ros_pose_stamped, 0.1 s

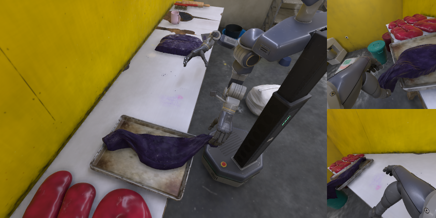R 341 307 177, -70 43 -57, 49 87 5, 96, tips 16 -20 118, 21 114 120, 4 114 121, -13 115 117, -28 112 97. L -102 499 119, 13 35 -93, 84 -53 -8, 69, tips 15 -4 125, 21 -87 125, 4 -89 125, -12 -89 122, -27 -90 109. Camera -431 915 872, 59 -29 -76, -45 -90 -1
right_pose: {position: {x: 0.3406, y: 0.3075, z: 0.1770}, orientation: {x: -0.212, y: -0.859, z: -0.141, w: 0.444}}
right_gripper: {position: 0.0960}
right_thumb: {thumb_x: 0.0155, thumb_y: -0.0202, thumb_z: 0.1185}
right_index: {index_x: 0.0210, index_y: 0.1140, index_z: 0.1196}
right_middle: {middle_x: 0.0039, middle_y: 0.1143, middle_z: 0.1208}
right_ring: {ring_x: -0.0126, ring_y: 0.1150, ring_z: 0.1172}
right_little: {little_x: -0.0283, little_y: 0.1118, little_z: 0.0969}
left_pose: {position: {x: -0.1017, y: 0.4988, z: 0.1191}, orientation: {x: -0.862, y: -0.469, z: -0.145, w: 0.126}}
left_gripper: {position: 0.0693}
left_thumb: {thumb_x: 0.0152, thumb_y: -0.0041, thumb_z: 0.1246}
left_index: {index_x: 0.0210, index_y: -0.0874, index_z: 0.1251}
left_middle: {middle_x: 0.0042, middle_y: -0.0893, middle_z: 0.1250}
left_ring: {ring_x: -0.0123, ring_y: -0.0892, ring_z: 0.1216}
left_little: {little_x: -0.0272, little_y: -0.0902, little_z: 0.1089}

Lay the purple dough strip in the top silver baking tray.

right_pose: {position: {x: 0.3407, y: 0.3078, z: 0.1768}, orientation: {x: -0.213, y: -0.859, z: -0.141, w: 0.444}}
right_thumb: {thumb_x: 0.0155, thumb_y: -0.0208, thumb_z: 0.1183}
right_middle: {middle_x: 0.0036, middle_y: 0.1145, middle_z: 0.1204}
right_ring: {ring_x: -0.0126, ring_y: 0.1147, ring_z: 0.1174}
right_little: {little_x: -0.0281, little_y: 0.1121, little_z: 0.0973}
left_pose: {position: {x: -0.1018, y: 0.4991, z: 0.0944}, orientation: {x: -0.862, y: -0.468, z: -0.148, w: 0.127}}
left_gripper: {position: 0.0661}
left_thumb: {thumb_x: 0.0152, thumb_y: -0.0058, thumb_z: 0.1246}
left_index: {index_x: 0.0210, index_y: -0.0877, index_z: 0.1251}
left_middle: {middle_x: 0.0042, middle_y: -0.0873, middle_z: 0.1250}
left_ring: {ring_x: -0.0123, ring_y: -0.0891, ring_z: 0.1216}
left_little: {little_x: -0.0270, little_y: -0.0909, little_z: 0.1087}
